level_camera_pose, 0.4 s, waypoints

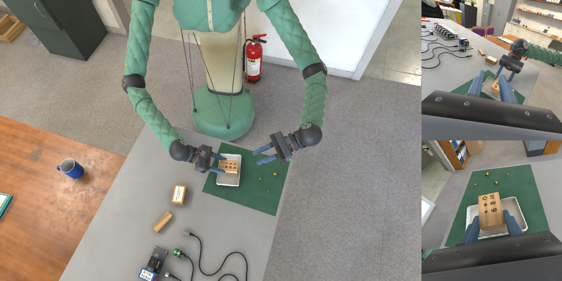R -69 1114 481, 81 58 -11, -13 -1 -99, 50. L 76 978 448, -92 28 -27, -28 0 96, 33. Camera 1168, -10 87 48, 99 11 0
R483779370581558489487499401050 L519744362408528473472500596033

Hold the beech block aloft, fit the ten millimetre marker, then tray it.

R483781370581558489487499401040 L519745362407527473472500596033
